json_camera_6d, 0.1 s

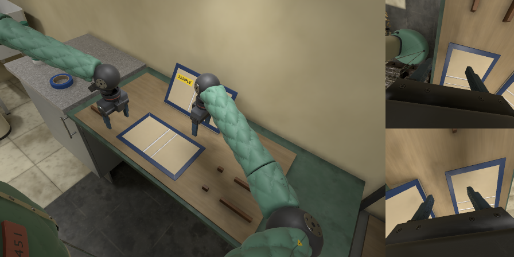R 35 -7 923, -7 67 74, -60 56 -57, 80. L -308 -36 917, -7 67 74, 60 -56 57, 80. Camera 812, 7 -67 -74
{"right": {"position": [0.035, -0.007, 0.923], "rotation": [0.797, 0.484, -0.361, -0.599, 0.561, -0.571], "gripper": 0.080}, "left": {"position": [-0.308, -0.036, 0.917], "rotation": [-0.799, -0.480, 0.362, 0.597, -0.563, 0.572], "gripper": 0.080}}

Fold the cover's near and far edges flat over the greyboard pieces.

{"done": true}
